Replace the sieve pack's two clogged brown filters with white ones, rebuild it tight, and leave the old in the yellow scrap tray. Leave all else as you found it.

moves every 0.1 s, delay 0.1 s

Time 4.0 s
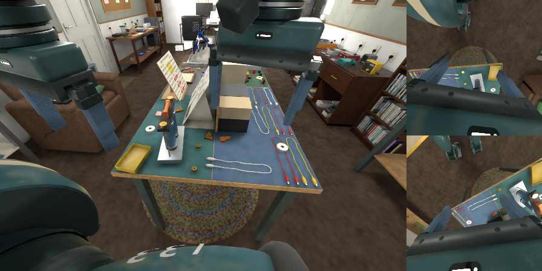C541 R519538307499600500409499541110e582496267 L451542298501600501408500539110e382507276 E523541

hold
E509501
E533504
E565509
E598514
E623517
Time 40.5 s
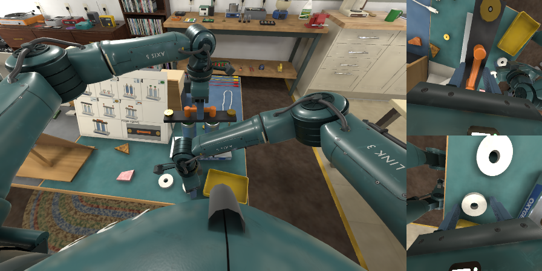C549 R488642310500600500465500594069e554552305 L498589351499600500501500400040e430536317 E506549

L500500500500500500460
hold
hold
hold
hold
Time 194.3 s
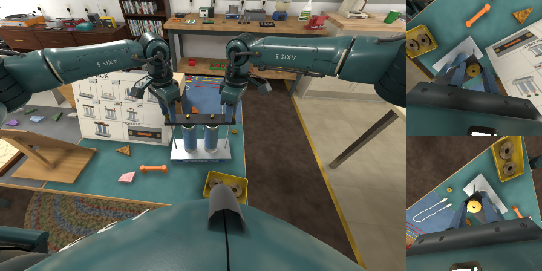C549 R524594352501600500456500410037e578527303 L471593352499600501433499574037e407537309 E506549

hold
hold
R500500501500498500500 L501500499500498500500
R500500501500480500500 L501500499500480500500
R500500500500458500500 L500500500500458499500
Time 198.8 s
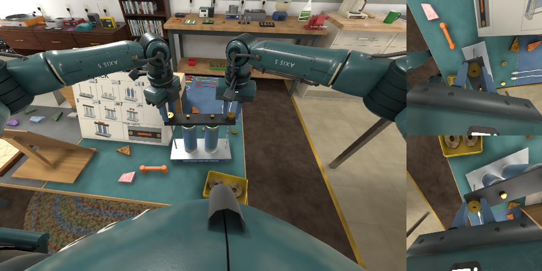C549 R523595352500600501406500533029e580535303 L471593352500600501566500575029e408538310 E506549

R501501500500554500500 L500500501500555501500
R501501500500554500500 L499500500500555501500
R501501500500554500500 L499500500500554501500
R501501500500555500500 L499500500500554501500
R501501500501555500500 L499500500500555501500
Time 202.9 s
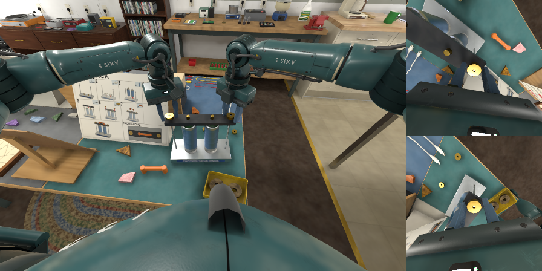C549 R524595352500600500584500445038e579531303 L471593352499600501418500443037e408538309 E506549

R500500500500446500500 L500500500500446499500
R500500500500446500500 L500500500500446500500
R500500500500445500500 L500500500500445500500e500497501
R500500500500446500500 L500500500500446500500
R500500500500446500500 L500499500501446500500
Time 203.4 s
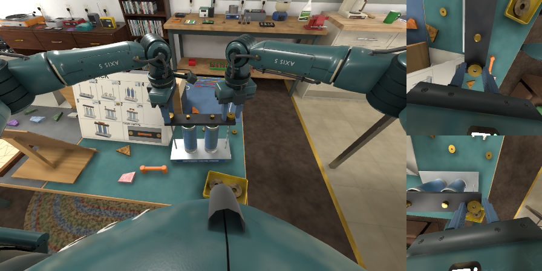C549 R524595352501600500590499544038e579533303 L471593352499600501507501400037e408537310 E506549

R500500500500445500500 L500500500501446499500
R500500500500446500500 L500500500500446499500
R500500500499446500500 L500500500500446500500
R500500500499446500500e499498500 L500500500500446500500
R500500500500446500500 L500500499500446499500e500499501
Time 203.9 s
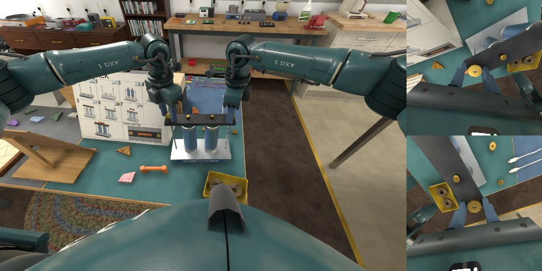C549 R524595352501600500509500600038e579533303 L471593352499600501589501454037e408538310 E506549

R500499500500446500500 L500500499500445499500
R500500500500446500500 L500500500500446500500
R500501501500446500500 L500501500500446500500
R500500500499445500500 L500500501500445500500
R500500500499445500500 L500500500500446500500
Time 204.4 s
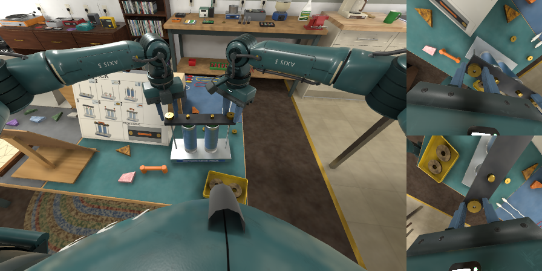C549 R524595352500600501419500559038e579534303 L471593352499600501585500553037e408538309 E506549

R500500500500446500500 L500500500500446499500e499498500
R500500500500446500500 L500500500500446499500
R500500500500446500500 L500500500500446500500
R500500500500448500500 L500500500500448500500
R500500500500466500500 L500500500500466500500
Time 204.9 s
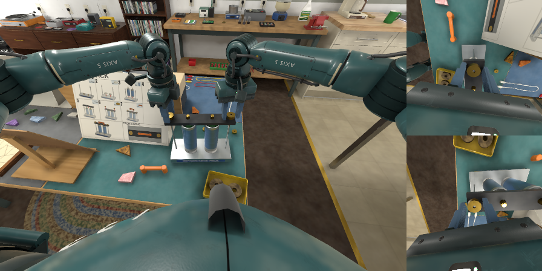C549 R524595352500600500408500462038e580535303 L471593352499600501500499600037e408538309 E506549

hold
R500500500500498499500 L500500500500498500500
R500500500500500499486 L500500500500500500485
hold
hold
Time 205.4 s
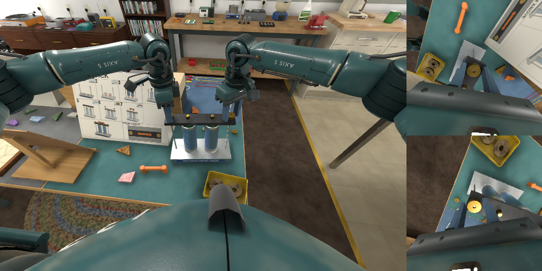C549 R524595352501600500417501444031e579535303 L471593352499600501479499598029e408538309 E506549

hold
R501500500500503500500 L500500501500502500500
R501500500500521500492 L500500501500521500492
R501500500500542500500 L500500501500542500500
R500500500500552500500 L500500501500552500500
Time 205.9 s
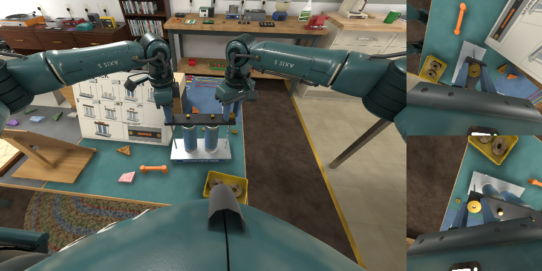C549 R524595352501600500407501463029e579535303 L471593352499600501501499600027e408538309 E506549

R500500500500554500500 L500500501500554500500
R500500500501554500500e500496500 L500500501500554500500e499497501
R500500500501554500500 L500500501500554501500
R500500500501554500500 L500500500500554501500
R500500500500555500500 L500500500500555501500
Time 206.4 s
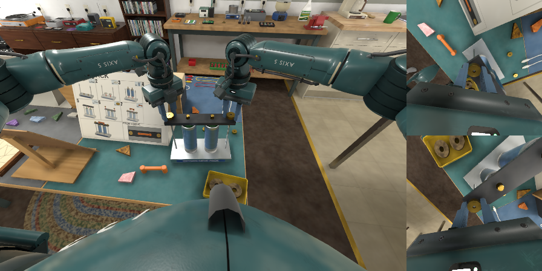C549 R524595352501600500420501560029e579534303 L471593352500600501586500552027e408538310 E506549

R500500500501555501500 L499500500500555501500
R500500500501554500500 L499500500500554501500
R500500500501555500500 L499500500500555501500
R500500500501554500500 L499500500500554501500
R501500500501554500500e500495500 L499500500501554501500e500496500
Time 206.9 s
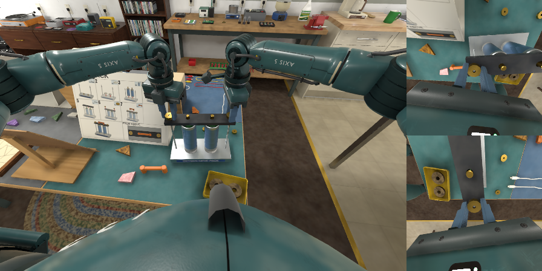C549 R523595352501600500510500599029e579534303 L471593352500600500588500453027e408538309 E506549

R500500500501554500500 L499500500501554501500
R500500500501555500500 L499500501501555501500
R500500500501555500500 L498500501500555501500
R500500500500554500500 L498500501501554501500
R500500500500554499500 L498500501501554501500
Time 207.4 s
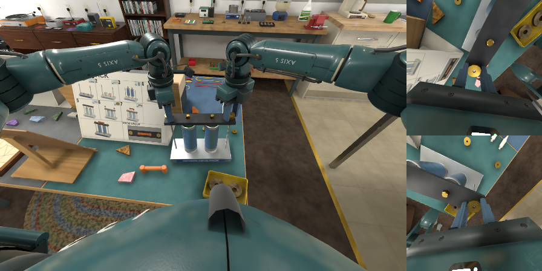C549 R523595352500600501590500543029e579532303 L471593352500600500505500400027e407537310 E506549

R501501500500555499500 L498500501501554501500
R501501500500555500500 L498500501501555501500e500497501
R501501500500554500504 L499500501501555501500
R500501500500554499500 L499500502501554501500
R500501500500555499500 L499500502501554501500
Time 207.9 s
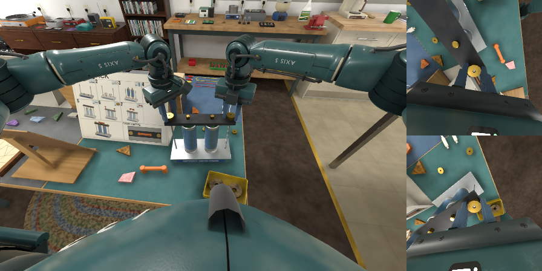C549 R524595352500600500584500445029e579531303 L472593351500600500417500444027e408538310 E506549

R500501500500555500500 L499500502501554501500
R500501500500554500500 L499500502501554500500
R500501500500555500500 L499500502501555500500
R500501500500554500500e498494500 L499500502501554500500e499498501
R500501500501551500500 L499500502501551500500
